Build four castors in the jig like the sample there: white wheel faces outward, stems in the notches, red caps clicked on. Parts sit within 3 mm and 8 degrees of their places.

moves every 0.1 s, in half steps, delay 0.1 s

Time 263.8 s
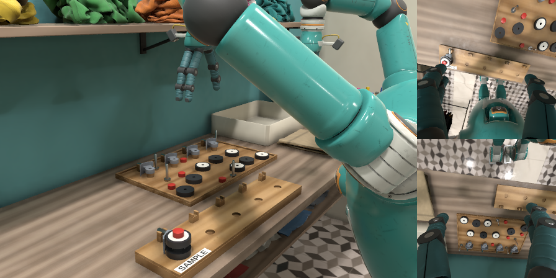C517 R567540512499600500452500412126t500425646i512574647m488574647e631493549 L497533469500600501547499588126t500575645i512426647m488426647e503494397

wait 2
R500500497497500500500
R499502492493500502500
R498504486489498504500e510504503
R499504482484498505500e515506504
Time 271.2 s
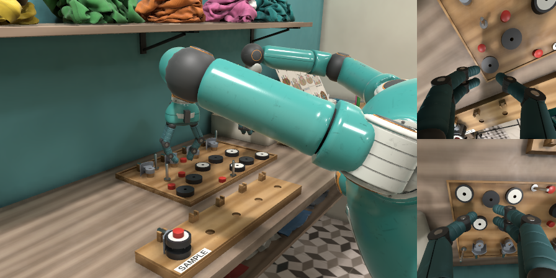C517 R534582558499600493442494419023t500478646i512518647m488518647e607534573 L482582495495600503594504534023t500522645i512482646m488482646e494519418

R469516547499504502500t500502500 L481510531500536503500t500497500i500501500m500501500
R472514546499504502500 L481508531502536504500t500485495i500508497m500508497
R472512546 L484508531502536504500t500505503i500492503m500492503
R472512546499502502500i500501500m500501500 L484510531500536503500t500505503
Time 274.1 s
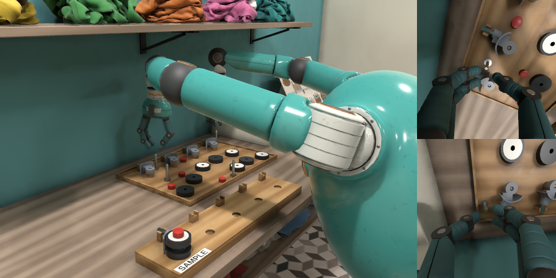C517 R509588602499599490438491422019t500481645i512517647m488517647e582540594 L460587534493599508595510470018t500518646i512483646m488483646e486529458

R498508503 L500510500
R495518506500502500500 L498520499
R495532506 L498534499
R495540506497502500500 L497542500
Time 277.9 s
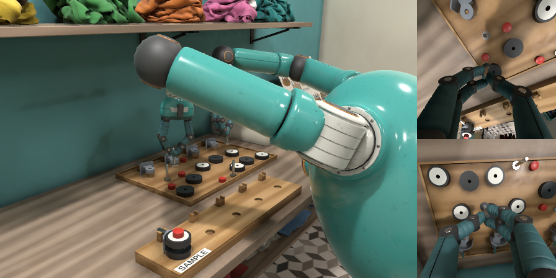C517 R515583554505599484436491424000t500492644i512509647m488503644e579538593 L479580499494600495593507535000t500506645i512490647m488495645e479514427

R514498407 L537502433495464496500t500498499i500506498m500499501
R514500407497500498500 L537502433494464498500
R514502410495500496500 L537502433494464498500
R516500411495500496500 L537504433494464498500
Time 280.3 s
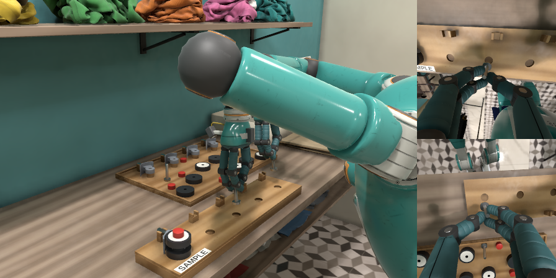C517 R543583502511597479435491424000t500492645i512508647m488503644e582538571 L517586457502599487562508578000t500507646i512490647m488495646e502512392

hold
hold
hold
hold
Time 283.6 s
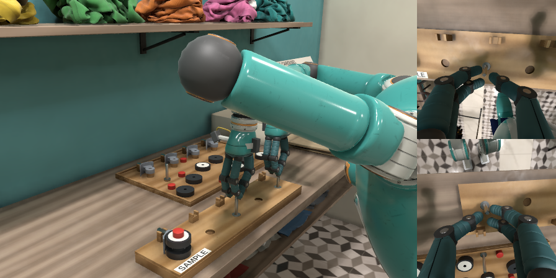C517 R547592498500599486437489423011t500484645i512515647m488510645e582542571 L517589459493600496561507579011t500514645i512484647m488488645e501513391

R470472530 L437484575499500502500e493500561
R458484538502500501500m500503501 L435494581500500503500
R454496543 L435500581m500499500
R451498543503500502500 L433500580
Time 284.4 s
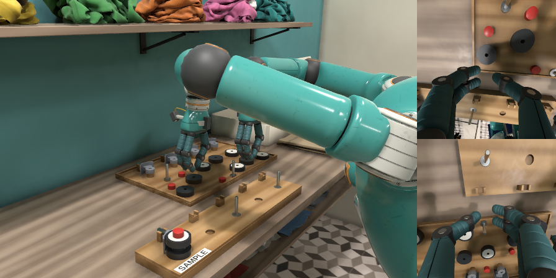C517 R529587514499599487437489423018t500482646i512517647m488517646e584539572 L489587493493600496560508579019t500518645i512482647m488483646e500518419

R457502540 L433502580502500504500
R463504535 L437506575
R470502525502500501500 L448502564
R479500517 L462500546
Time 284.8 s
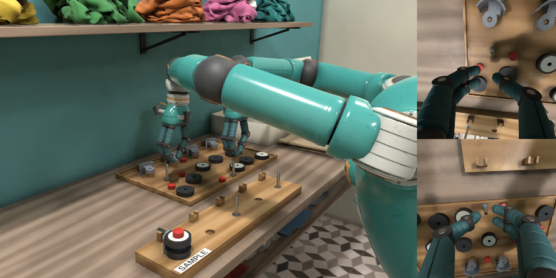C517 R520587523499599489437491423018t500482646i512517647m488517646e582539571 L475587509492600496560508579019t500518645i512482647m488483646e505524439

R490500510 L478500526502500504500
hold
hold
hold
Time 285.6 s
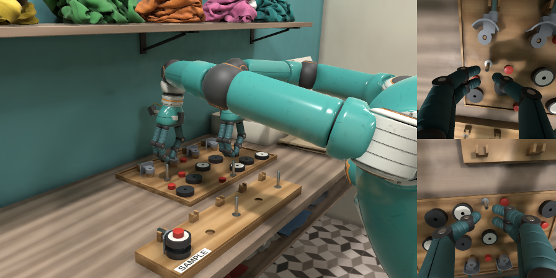C517 R518590525498599489437491423018t500482646i512517647m488517646e581540571 L472590514490599497560508579019t500518645i512482647m488483646e509529448

R501536498 L503538500
R501524498 L503524500
R500512500 L501512498
R500504500
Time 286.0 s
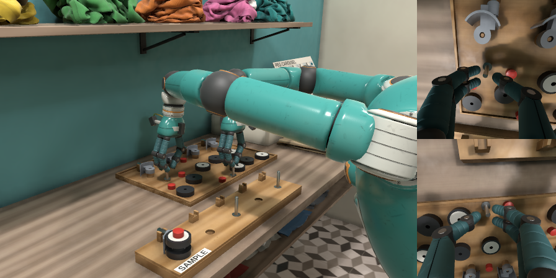C517 R519597525499599489437491423018t500482646i512517647m488517646e582544571 L472597514490599497560508579019t500518645i512482647m488483646e508533447

hold
hold
Rt500505500i500496500m500496500 Lt500496500i500504500m500504500
Rt500506500i500495500 Lt500495500i500505500
R500500500502502501500t500506500i500495500m500496500 Lt500495500i500505500m500504500
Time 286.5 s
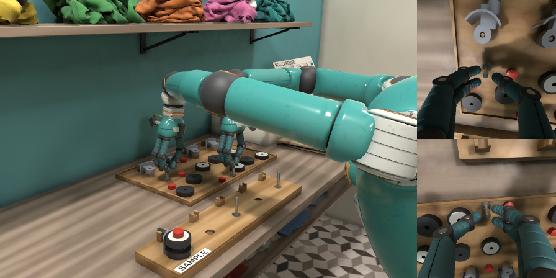C517 R519597524498599489437491423014t500484646i512516647m488515646e582545571 L472597514490599497560508579015t500517645i512484647m488484646e508533447

Rt500506500i500495500m500495500 Lt500495500i500505500m500505500
R500500500500500500500t500506500i500495500 Lt500495500i500505500
Rt500506500i500495500m500495500 Lt500495500i500505500m500505500
Rt500501500i500499500m500495500 Lt500495500i500506500m500505500
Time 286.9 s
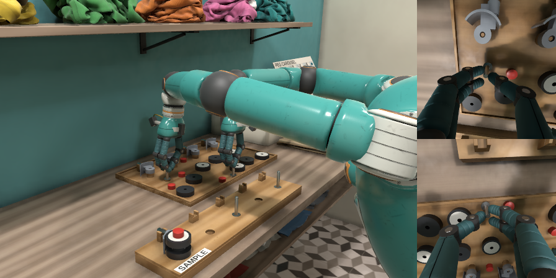C517 R519597525498599490437491423002t500491646i512511647m488510646e582545571 L472597514490599497560508579004t500510645i512489647m488489646e508533447

Rm500495500 Lt500501500i500501500m500505500
Rt500503499i500497499m500500499 Lt500499499i500502499m500501500
Rt500507497i500494498m500499499 Lt500495498i500505498m500501499
Rt500510496i500492497m500497498 Lt500491497i500507497m500503498
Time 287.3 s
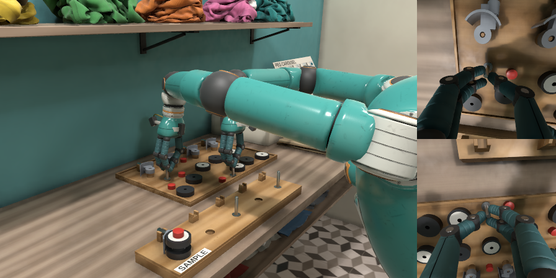C517 R519597525498599490437491423000t500492646i512511647m488506646e582545571 L472597514490599497560508579001t500510646i512490647m488494647e508533447

Rt500510495i500491496m500496498 Lt500490496i500508497m500504498
R500498500t500508496 L500496500t500492496i500509496
R500490500i500490496 L500478500t500493497i500510496m500503499
R500478500t500507497 L503460492
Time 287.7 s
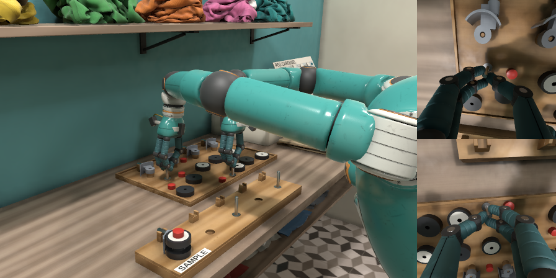C517 R519597525498599490437491423000t500495645i512511647m488504645e582545571 L472596514490599497560508579000t500507645i512490647m488496645e508533447

R500462497 L515454461498500499500
R502450491e498470496 L528460431496502495500
R506454472498500499500 L533472412496500495500
R510466455496500495500 L538486405496500495500
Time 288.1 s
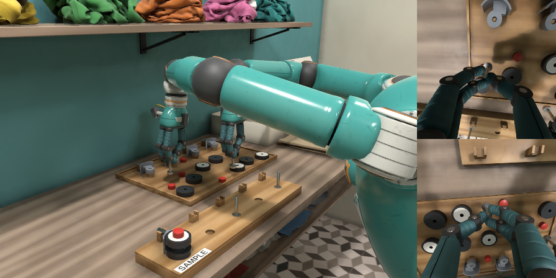C517 R519588523498599490437490423000t500494645i512511647m488504645e581541571 L476587503492600496561508579000t500507645i512490647m488497645e504525437

R512480441495500494500 L539494404496500495500e482468400
R513492437495500494500 L538496405496500495500e489472406
R515498435495500494500 L538496405495500494500e494480410
R513500434496500495500 L538498405495500494500e499484413
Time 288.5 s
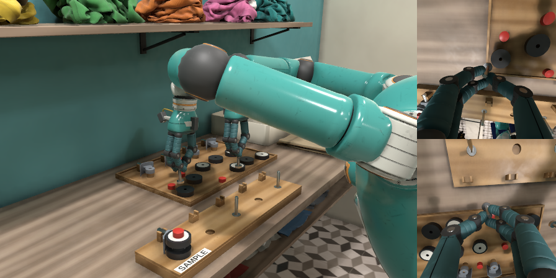C517 R522585510502599486436491424000t500494645i512511647m488504645e577538567 L484586483494600494561509579000t500507645i512490647m488497645e499518416

R513500434496500495500 L539498404495500494500e503490408
R515502435495500494500 L538498405496500495500e507494412
R515502435495500494500 L538500405496500495500e512496413
R513502437494500495500 L538500405495500494500e516498417
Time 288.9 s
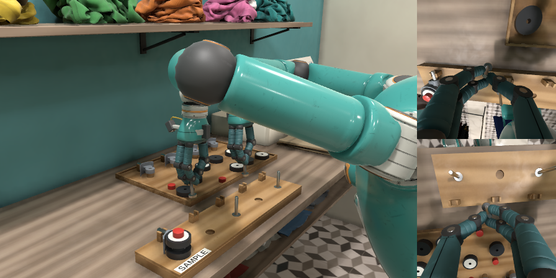C517 R525585495507598483436491424000t500494645i512511647m488504645e571539561 L493585461498600491562508578000t500507645i512490647m488497645e500515396

R512504441494500495500 L537500407495500494500
R510508447496500495500 L536502411
R507508462 L529504429497500498500
R505512481498500499500 L520508452497500498500
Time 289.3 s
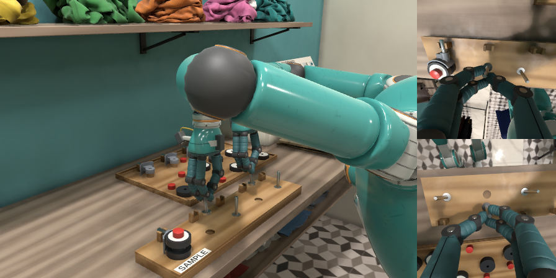C517 R527586483510597480436491424000t500494645i512511647m488504645e565540554 L500586441500599489562509578000t500507645i512490647m488497645e504516376

R502508494 L510508477
hold
R500500500
hold
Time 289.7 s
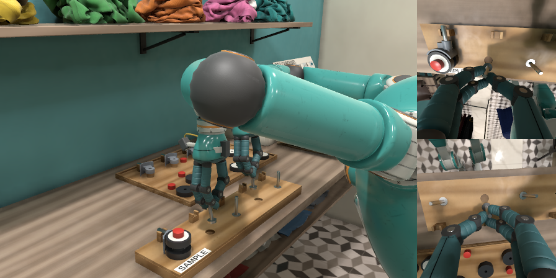C517 R527587481510597479435491424000t500494645i512511647m488504645e564541553 L502587437501599488562509578000t500507645i512490647m488497645e506517370

R503502500
R516514492496500499500 L499512502499500502500
R527526485493500499500 L499524502496500505500
R519526489 L499526502
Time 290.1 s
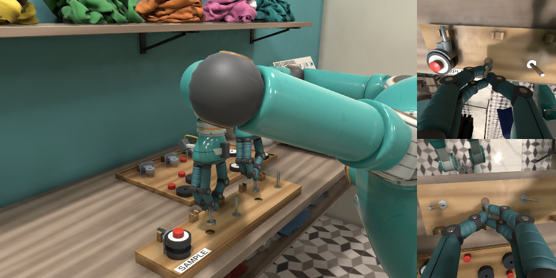C517 R530590480511597477435490424000t500494645i512511647m488504645e565542554 L502589437500599487562510578000t500507645i512490647m488497645e506517371

R505518496 L499518502
R500512500498500499500e502500501 L499512502
R497508500 L499508502
R495504504 L496506502
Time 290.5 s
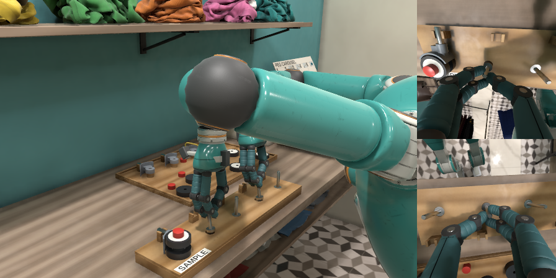C517 R531593479511596476435489425000t500494645i512511647m488504645e565545555 L502592437499599486562512578000t500507645i512490647m488497645e505518373

R498506503502500501500 L496506502502500501500
R500504500505500506500t500506497i500489495 L500506500505500506500
R505504496507500511500 L505504496509500512500
R509504495510500513500 L509504495512500514500t500494497i500511495
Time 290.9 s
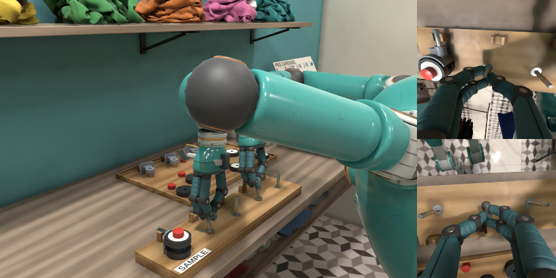C517 R530594480509597477436488424000t500494645i512510647m488504645e565545555 L501594438497599487561512578000t500507645i512490647m488497645e505519372

R509502495512500514500 L509504495512500514500
R504500495507500511500 L506504495
L503502500502500504500
L500500500
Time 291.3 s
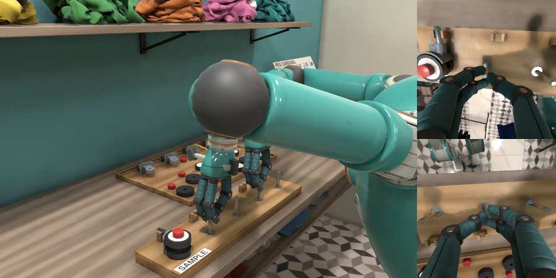C517 R532595478500599484437488424000t500494645i512510647m488504645e565542554 L503595437488599495560511579000t500507645i512491647m488497645e507519367

R500500500
Rt500505498i500492497 Lt500495498i500508497
Rt500502499i500497499m500499500 Lt500498499i500503499m500501500
R500498500t500499500i500501500m500501500 L500498500t500501500i500499500m500499500
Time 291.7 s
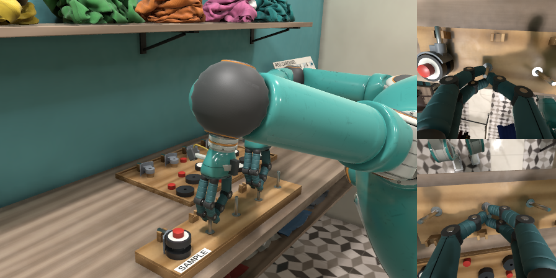C517 R532595479500599484437488424000t500494645i512510647m488504645e565542554 L503595437488599495560512579000t500507645i512491647m488497645e507519367

Rt500498500i500502500m500503500 Lt500502500i500498500m500497500
R500494500t500497500i500503500m500504500 L500494500t500503500i500497500m500496500
R500480503t500496499i500504499m500505500 L500480503t500504499i500496499m500495500
R496466512t500487500i500511500m500513502 L499468512t500512500i500489499m500486501
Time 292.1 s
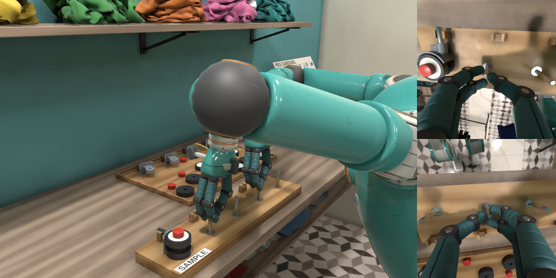C517 R532594479500599484437488424002t500491645i512513647m488507645e565542554 L503594436488599494560512579002t500510645i512488647m488494645e507519367

R485464542503498500500t500479500i500518500m500521502 L493468542501500498500t500519500i500482499m500478501e491476538
R475474574504496501500t500474500i500523500m500527501 L486474573501500496500t500524501i500477500m500473502e478476571
R471486594504494501500i500516500 L482484592501500496500t500518500i500483500
R469496595504494501500t500490500 L484496596501500496500m500488500
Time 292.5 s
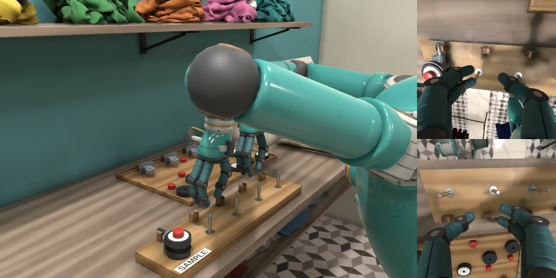C517 R528587490500599486438489422046t500468646i512533647m488530647e568539558 L501587448490599495560510579045t500532646i512468647m488471647e505515375

R468502594507494501500 L484502596502500497500
R468504594507494501500e529496528 L483504593502500497500i500499500
R469506595506494502500e529496528 L482506595502500497500m500499500
R468508594506494502500e526500522 L484508596502500497500e493508591
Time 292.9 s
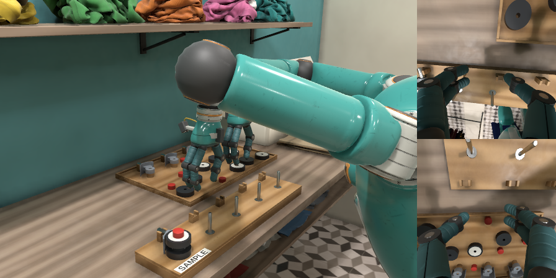C517 R522587511500600490442492419059t500462646i512538647m488538646e575539565 L497587469493600496561508579058t500538645i512463646m488463646e500515395

R468512594504494501500 L484510596502500497500
R469512592504494501500 L482508595504500498500
R472520592506494502500 L485518592502500497500
R469516592506494502500 L483514593502500497500
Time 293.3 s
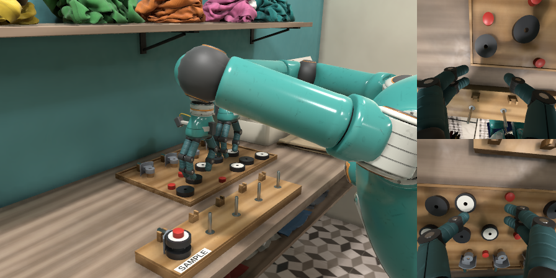C517 R515590532500600493446494416059t500462646i512538647m488538646e580540570 L494590490496600497561505579058t500538645i512463646m488463646e499518415

R469518592506494502500 L483514593502500497500
R471518589506494502500 L484516589502500497500
R476514573504494501500 L487516569
R484510551504496501500 L492516547503500500500
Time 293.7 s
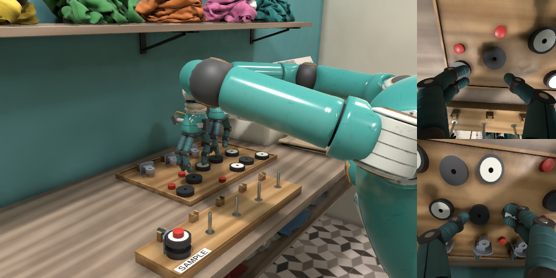C517 R509594552499600497450497414059t500462646i512538647m488538646e582542571 L491593510499600498561502579058t500538645i512463646m488463646e503525435

R492504524 L496510522
R495500506
L498500499
hold
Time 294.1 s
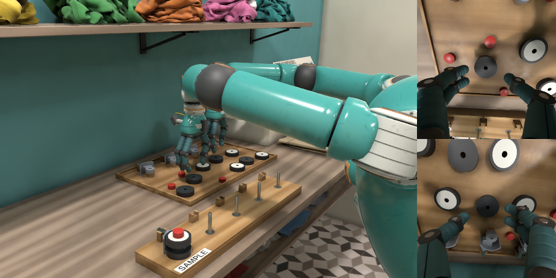C517 R507595557499600498451498413059t500462646i512538647m488538646e581542570 L490595514499600499561501579058t500538645i512463646m488463646e505529442

hold
hold
R500508500 L500508500
R500520500 L500518500
R501536498e503510502 L500534500
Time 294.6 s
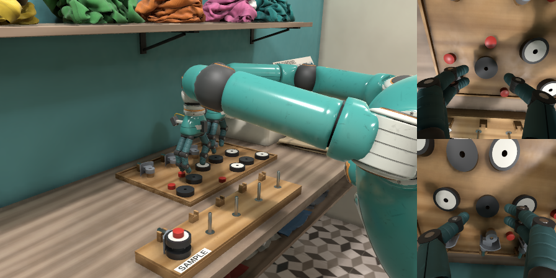C517 R507596557499600498451498413059t500462646i512538647m488538646e581543570 L490596514499600499561501579058t500538645i512463646m488463646e505529442

R501542498 L500542500
R502536501 L500538500
R500524500 L502524501
R500512500 L500512500
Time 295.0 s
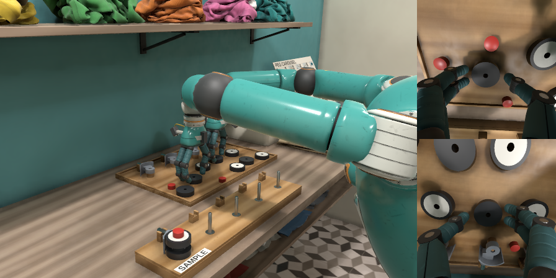C517 R507604557499600498451498413059t500462646i512538647m488538646e581546571 L490604514499600499561501579058t500538645i512463646m488463646e505533442

R500504500
L500500500
hold
Rt500504500i500496500m500496501 Lt500496500i500504500m500504500
Rt500512500i500488500m500488501 Lt500488500i500512500m500512500
Rt500512500i500488500m500488500 Lt500488500i500512500m500512500
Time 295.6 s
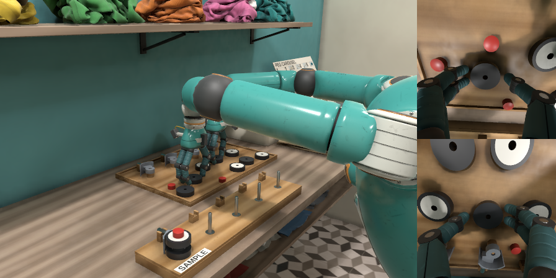C517 R507605557499600498451498413058t500462646i512537647m488537646e581546571 L490605514499600499561501579057t500538645i512463647m488463646e504534442

Rt500502500i500498500m500499500 Lt500498500i500502500m500502500
Rt500505499i500496499m500497499 Lt500495499i500503499m500503499
Rt500510497i500493498m500493498 Lt500489497i500507498m500507498
R501498498t500514496i500490497m500489497 L500496500t500487497i500509498m500510498
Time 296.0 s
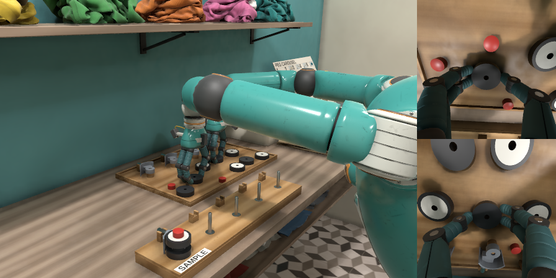C517 R507605557499600498451498413044t500469646i512530647m488530647e581546571 L490605514499600499561501579043t500531646i512470647m488470647e504534442

R502482494m500490498 L500480500t500488497i500509498e503484500
R505462484t500513497i500490498m500489498 L501458496t500487497i500511498m500511498e502470494
R514454455499502502500 L504444472
R525458426500506500500 L509440446i500510498
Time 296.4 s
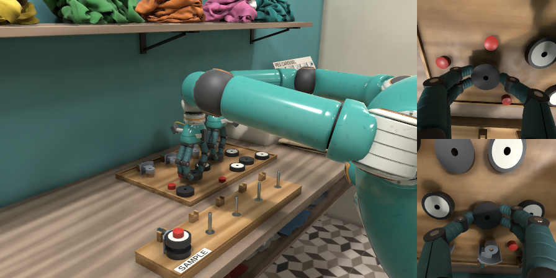C517 R508601555499600498451498413040t500471645i512528646m488529646e581545571 L490600514499600499561501579040t500529645i512472646m488471646e505530442

R529462411500506500500 L510450422
R531468408500506500500e495476494 L514470407
R531474408498506499500 L515482405
R532476406498506499500 L515486403
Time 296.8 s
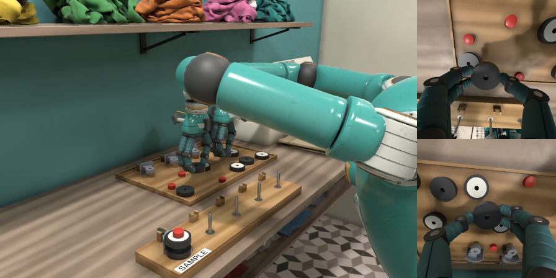C517 R514593537498600499447498415040t500472645i512528646m488529646e581540571 L493590498499600500561501579040t500529645i512472646m488471646e500521425

R532480406500506497500 L515490403
R531482405500506500500 L515490403
R532486403500506500500 L516494401e508484405
R531492405498506499500 L515494403
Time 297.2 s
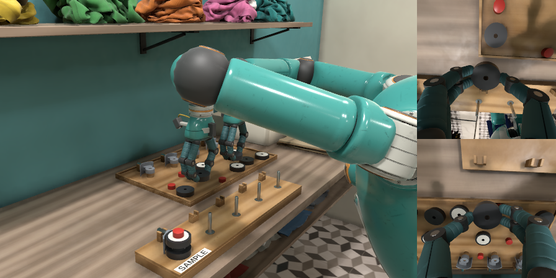C517 R520588516498600499443498418040t500472645i512528646m488529646e576538566 L496587477499600500561501579040t500529645i512472646m488471646e498518403

R531496405498506499500 L516496404
R532498403498506499500e463490456 L515498403
R533498402500506500500e461488449 L516500401
R532500406500506500500e462488445 L515500405
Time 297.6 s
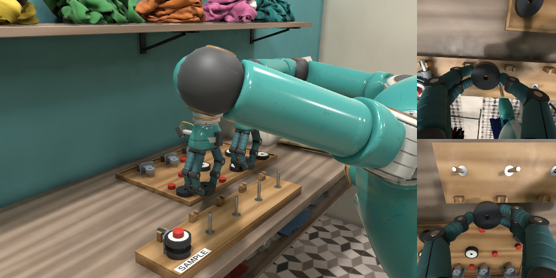C517 R527587495498600499440498420040t500472645i512528646m488529646e568536558 L499587455498600500561501579040t500529645i512472646m488471646e502517382

R525500426 L513500424
R518500448498504499500 L508498448
R510502475 L504500472
R503500492 L501500493
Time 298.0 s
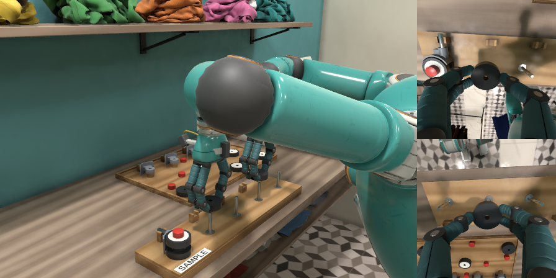C517 R532587479498600499437498422040t500472645i512528646m488529646e561534547 L501587439499600500561501579040t500529645i512472646m488471646e509518365

hold
hold
R498508499502500501500 L498508499498500499500
R498516496 L496516499498500496500
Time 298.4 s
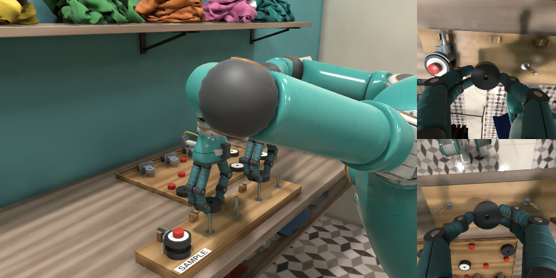C517 R533587477499600498436498423040t500472645i512528646m488529646e561534547 L502587437499600499561501579040t500529645i512472646m488471646e509518364

R500516497 L496516499
R500510500 L499510502
R500508500 L502508501
R500506500 L500508500
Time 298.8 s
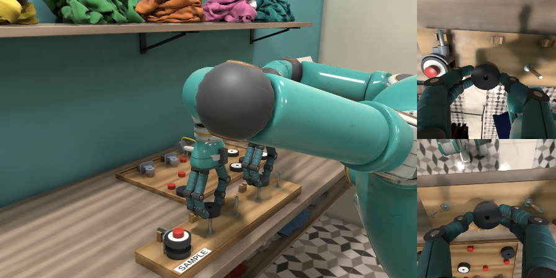C517 R533590477498600499436498423040t500472645i512528646m488529646e560536546 L501590437501600498561501579040t500529645i512472646m488471646e508519365

R500504500
hold
hold
hold
